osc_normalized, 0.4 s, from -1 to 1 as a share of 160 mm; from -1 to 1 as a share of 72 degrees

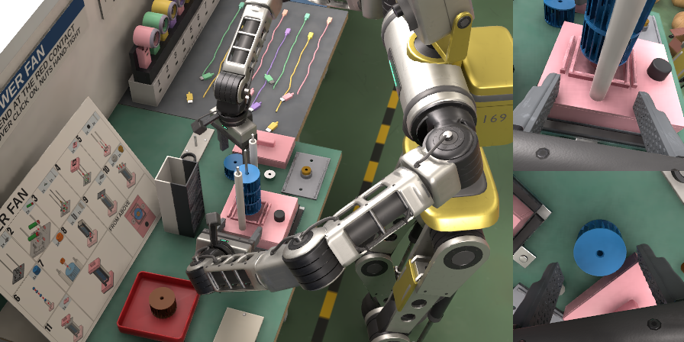R 424 -154 63, 0 0 -100, 61 -79 0, 73. L 426 64 60, -34 -84 -42, -93 38 0, 73. Base. Camera 413 1163 1459, -2 -67 -74, -100 7 -4

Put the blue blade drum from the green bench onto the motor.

[0.007, -0.006, -0.098, 0.000, 0.000, 0.000, -0.32, 0.000, 0.000, 0.000, 0.000, 0.000, 0.000, -0.32, 0.000, 0.000, 0.000]
